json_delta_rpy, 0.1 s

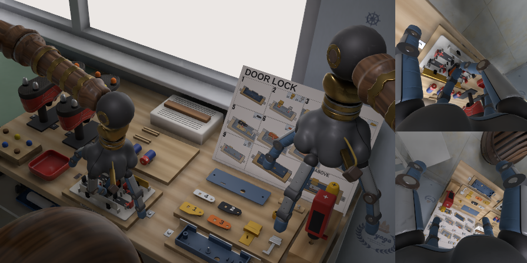R 594 -228 345, 0 0 -100, 0 100 0, 195, tips 0 -110 179, 109 0 179, 0 109 179, -109 0 179. L 467 269 83, -1 22 -97, -98 -20 -4, 4, tips 0 11 178, 119 0 176, -1 -12 178, -116 0 177. Base. Camera -8 -479 936, 58 54 -61, 70 -71 5

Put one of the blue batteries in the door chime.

{"left": {"position": {"x": 17.4, "y": 5.8, "z": 9.2}, "rotation": {"roll": -0.8, "pitch": 0.1, "yaw": 0.2}, "grip": 0.17, "thumb": {"thumb_x": 0.0, "thumb_y": 5.5, "thumb_z": 0.3}, "index": {"index_x": 3.7, "index_y": 0.0, "index_z": -2.6}, "middle": {"middle_x": 0.5, "middle_y": -5.7, "middle_z": 0.2}, "ring": {"ring_x": -5.7, "ring_y": 0.0, "ring_z": -4.1}}}
